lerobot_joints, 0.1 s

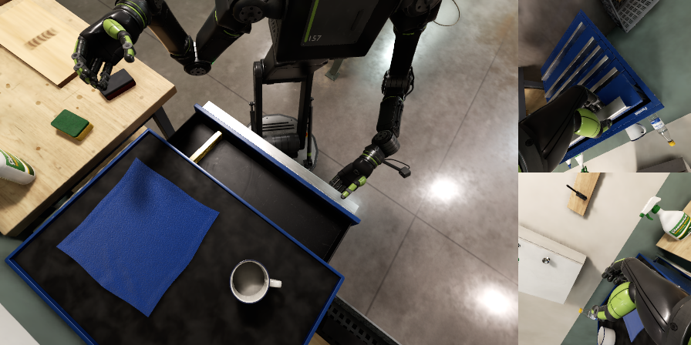R joints -16 27 88 142 71 -68 97, 267 -502 394, 95 29 14, 31 -94 -14, 60, tips 15 10 124, 21 84 126, 4 84 125, -12 85 122, -27 87 110. L joints 7 22 -28 105 58 -36 143, 492 15 61, 58 -76 31, -19 25 95, 3, tips 14 -39 124, 18 -59 125, 4 -55 123, -13 -64 122, -28 -68 109. Torso joints 463. Camera 625 -306 748, -33 11 -94, 14 99 7
{"right_j1.pos": -16.4, "right_j2.pos": 27.2, "right_j3.pos": 87.9, "right_j4.pos": 142.4, "right_j5.pos": 71.0, "right_j6.pos": -68.1, "right_j7.pos": 96.9, "right_grip.pos": 62, "right_thumb_x.pos": 15.1, "right_thumb_y.pos": 9.8, "right_thumb_z.pos": 124.5, "right_index_x.pos": 21.0, "right_index_y.pos": 84.1, "right_index_z.pos": 125.7, "right_middle_x.pos": 4.1, "right_middle_y.pos": 84.5, "right_middle_z.pos": 125.4, "right_ring_x.pos": -12.4, "right_ring_y.pos": 85.1, "right_ring_z.pos": 121.7, "right_little_x.pos": -27.3, "right_little_y.pos": 86.8, "right_little_z.pos": 109.6, "left_j1.pos": 7.3, "left_j2.pos": 21.7, "left_j3.pos": -28.1, "left_j4.pos": 105.1, "left_j5.pos": 58.0, "left_j6.pos": -35.8, "left_j7.pos": 143.5, "left_grip.pos": 3, "left_thumb_x.pos": 14.2, "left_thumb_y.pos": -38.8, "left_thumb_z.pos": 123.7, "left_index_x.pos": 18.2, "left_index_y.pos": -59.1, "left_index_z.pos": 124.8, "left_middle_x.pos": 3.7, "left_middle_y.pos": -54.8, "left_middle_z.pos": 123.4, "left_ring_x.pos": -12.8, "left_ring_y.pos": -63.6, "left_ring_z.pos": 122.3, "left_little_x.pos": -28.5, "left_little_y.pos": -68.0, "left_little_z.pos": 109.4, "t1.pos": 463.2}

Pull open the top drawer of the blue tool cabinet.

{"right_j1.pos": -16.5, "right_j2.pos": 27.1, "right_j3.pos": 88.0, "right_j4.pos": 142.5, "right_j5.pos": 71.0, "right_j6.pos": -68.2, "right_j7.pos": 96.9, "right_grip.pos": 62, "right_thumb_x.pos": 15.2, "right_thumb_y.pos": 9.4, "right_thumb_z.pos": 124.5, "right_index_x.pos": 21.0, "right_index_y.pos": 84.3, "right_index_z.pos": 125.7, "right_middle_x.pos": 4.1, "right_middle_y.pos": 85.0, "right_middle_z.pos": 125.4, "right_ring_x.pos": -12.5, "right_ring_y.pos": 85.3, "right_ring_z.pos": 121.7, "right_little_x.pos": -27.4, "right_little_y.pos": 86.8, "right_little_z.pos": 109.6, "left_j1.pos": -0.2, "left_j2.pos": 30.0, "left_j3.pos": -24.7, "left_j4.pos": 112.5, "left_j5.pos": 64.8, "left_j6.pos": -33.9, "left_j7.pos": 140.6, "left_grip.pos": 0, "left_thumb_x.pos": 20.1, "left_thumb_y.pos": -74.8, "left_thumb_z.pos": 103.6, "left_index_x.pos": 19.6, "left_index_y.pos": -37.7, "left_index_z.pos": 116.6, "left_middle_x.pos": 5.0, "left_middle_y.pos": -47.8, "left_middle_z.pos": 120.6, "left_ring_x.pos": -11.8, "left_ring_y.pos": -56.6, "left_ring_z.pos": 120.3, "left_little_x.pos": -27.1, "left_little_y.pos": -64.1, "left_little_z.pos": 108.3, "t1.pos": 463.3}
